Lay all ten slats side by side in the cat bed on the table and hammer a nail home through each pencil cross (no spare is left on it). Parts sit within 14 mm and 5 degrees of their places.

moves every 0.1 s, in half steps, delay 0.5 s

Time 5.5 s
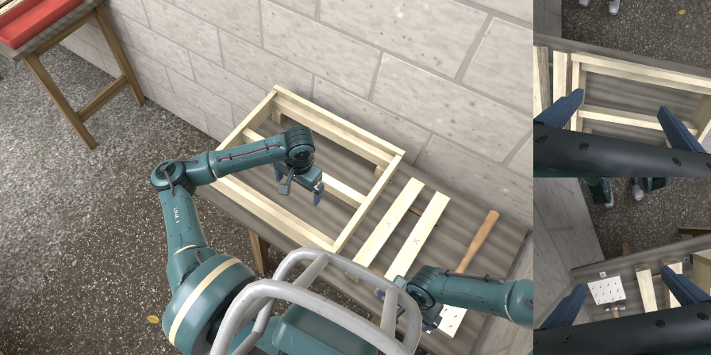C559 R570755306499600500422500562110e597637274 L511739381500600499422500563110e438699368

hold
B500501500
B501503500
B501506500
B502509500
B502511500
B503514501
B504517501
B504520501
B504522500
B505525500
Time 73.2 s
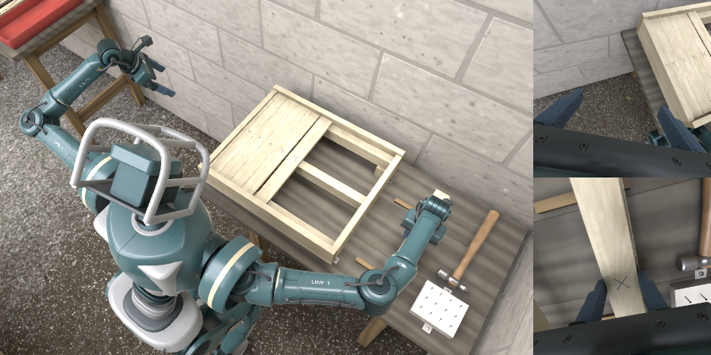C559 R598797370500600501580500440046e552732312 L410745489553582522539500408110e323731439

R424468564492500486500
R424482566490500482500
R423494568489500479500
R423502568489500479500
R429504562490500482500e487482579
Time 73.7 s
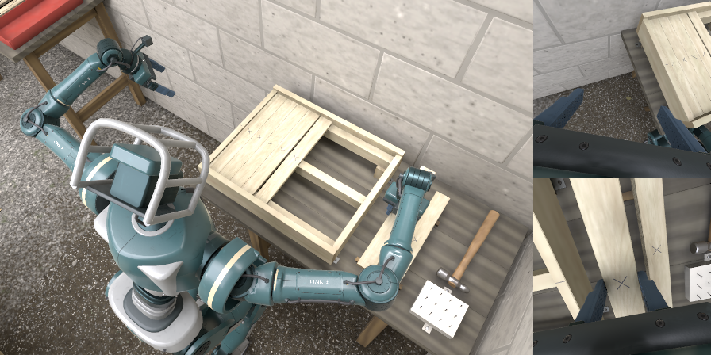C559 R581779384502600499580498440046e551725316 L410745489553582522539500408110e323731440

R442504554492500486500e485486571
R467500531496500491500e489490540
hold
R500500500
hold
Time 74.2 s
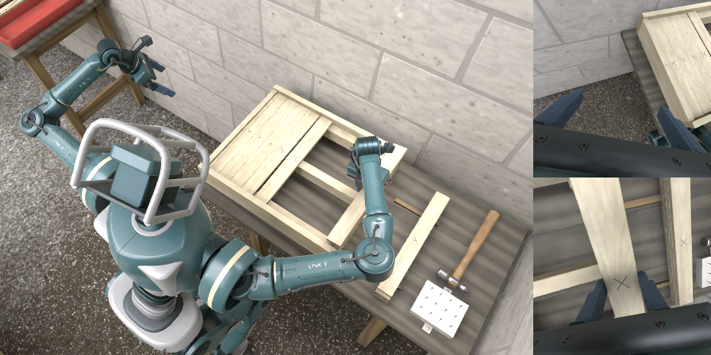C559 R561776402519598490578479441046e550720334 L410745489553582522539500408110e323731440

R500500500
R506508494498500499500
R513518489
R513524489
R511522490
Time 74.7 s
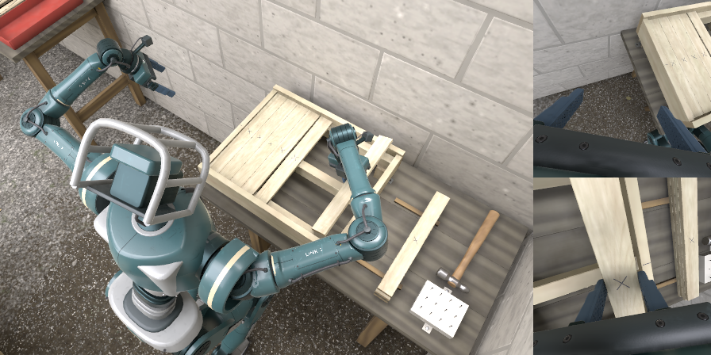C559 R555776407524596487576473442046e549719339 L410745489553582522539500408110e323731440

R506518490499500497500
R502514489
R501516494497500501500
R502520497495500504500
R504524498495500504500
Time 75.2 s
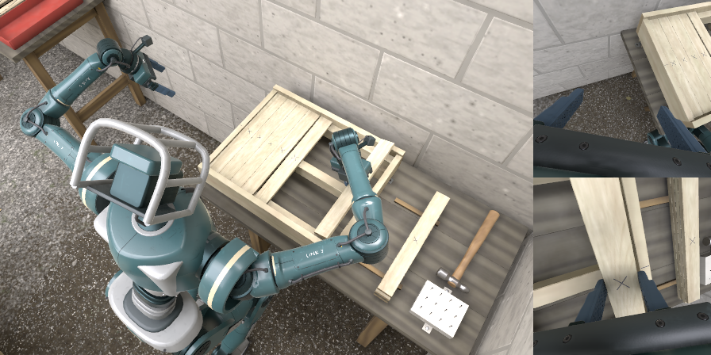C559 R558781405525596486576472442046e549721338 L410745489553582522539500408110e323731440

R505522499496500502500
R505516499
R505510499499500502510
R504504498500500500508
hold
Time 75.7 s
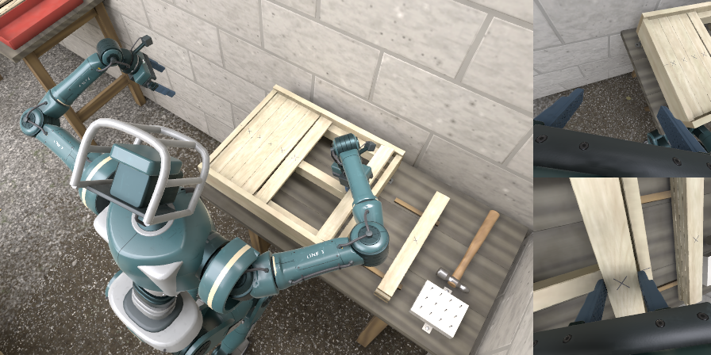C559 R558786403524596484577471443046e550723338 L410745489553582522539500408110e323731440

hold
hold
hold
R501502498501500503506
R504478498502500504500
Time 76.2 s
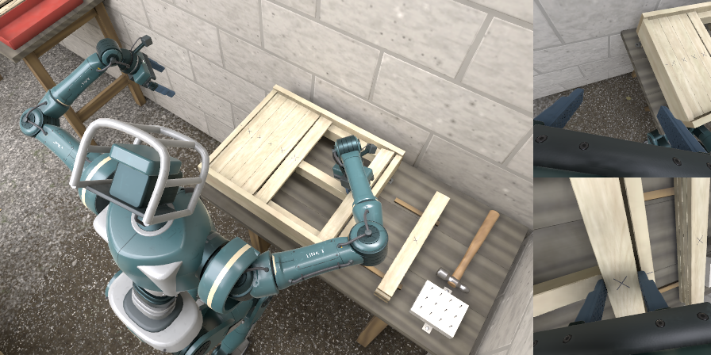C559 R559788403523596483577471443046e550724338 L410745489553582522539500408110e323731440

R510452492505500508504
R535452470508500510500
R563472447510500511500
R580490434509500512500
R585496433509500512500
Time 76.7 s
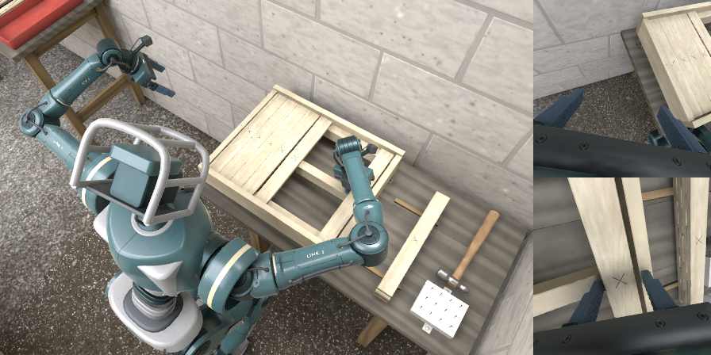C559 R560786403522596483577473443060e550724337 L410745489553582522539500408110e323731439

R584500432509500512500
R585502430509500512500e499506448
R585502430507500511500
R583504433508500510500
R573528441506500509500
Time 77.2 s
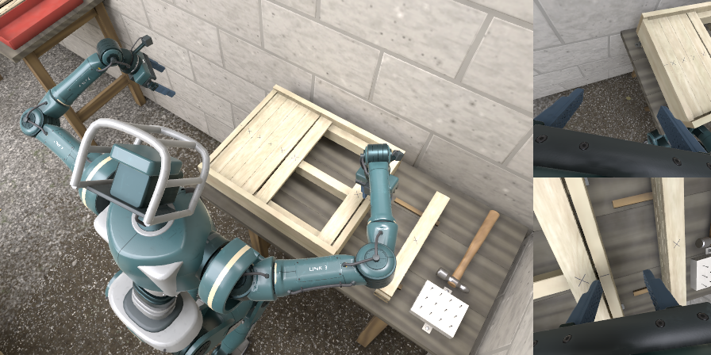C559 R575779390512599491579485441062e552724322 L410745489553582522539500408110e323731439

R560554452506500506500
R534572474502500504500
R512572491
R500546500
R499516502
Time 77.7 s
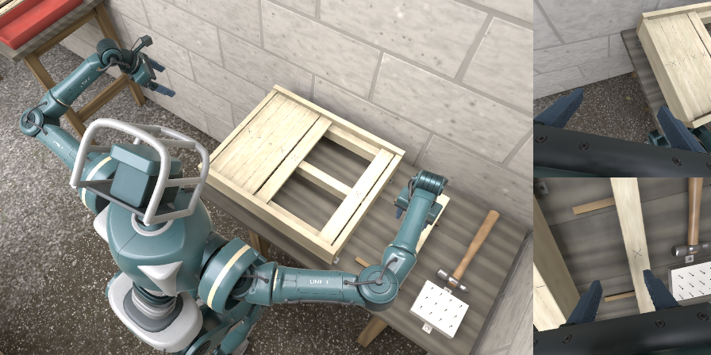C559 R597781372501600499580498440062e551727312 L410745489553582522539500408110e323731439

R499500502
hold
hold
hold
R505516508
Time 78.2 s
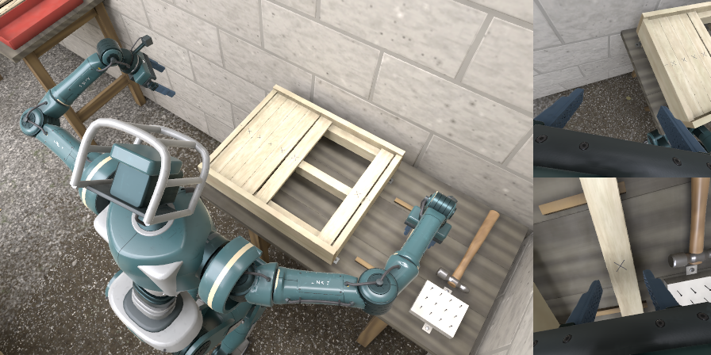C559 R601795368499600500580500440062e552731312 L410745489553582522539500408110e323731439

R509534512
R506544509
R503538502
R500530500
R500524500
R500514500
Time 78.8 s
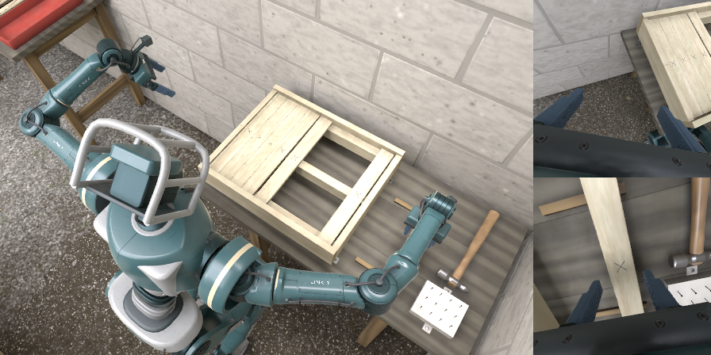C559 R602797369500600500580500440062e552733315 L410745489553582522539500408110e323731439

hold
hold
R500500500500500500460
R500500500500500500460
R500500500500500500460
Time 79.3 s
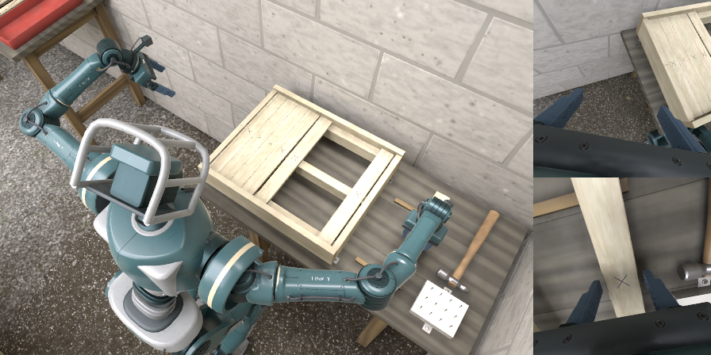C559 R602806370500600500580500440062e552735316 L410745489553582522539500408110e323731439

R500500500500500500460
R500500500500500500490
R500500500500500500490
R498496499500500500490
R493480503
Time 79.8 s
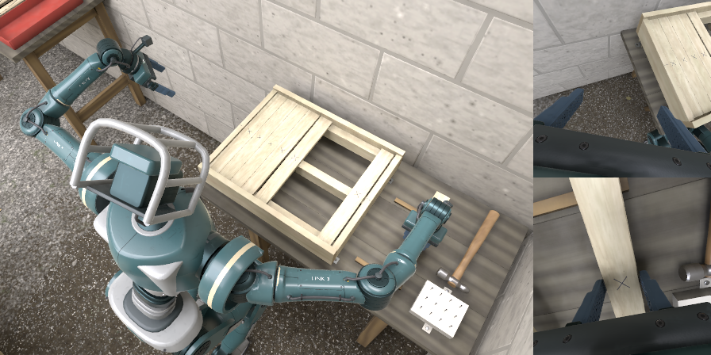C559 R602806370500600500580500440047e552735316 L410745489553582522539500408110e323731439

R487460511
R468438525
R453426535e498468492
R445420541e498464499
R441424544
R433432548
